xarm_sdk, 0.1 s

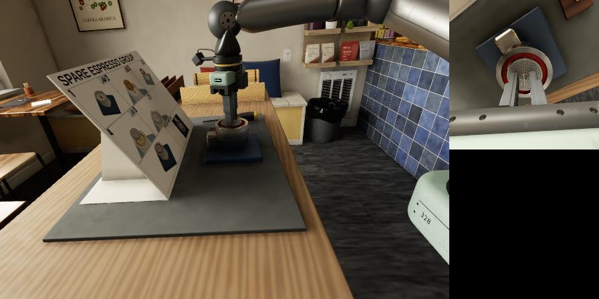R 467 -308 950, 0 0 -100, -39 -92 0, 15. Camera 438 290 1166, 8 -88 -46, -100 -5 -7
arm.set_servo_cartesian([467.4, -308.3, 950.1, 179.7, 0.1, -23.1])
arm.set_gripper_position(119)

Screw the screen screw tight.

arm.set_servo_cartesian([467.4, -308.2, 950.0, 179.7, 0.1, -23.0])
arm.set_gripper_position(3)
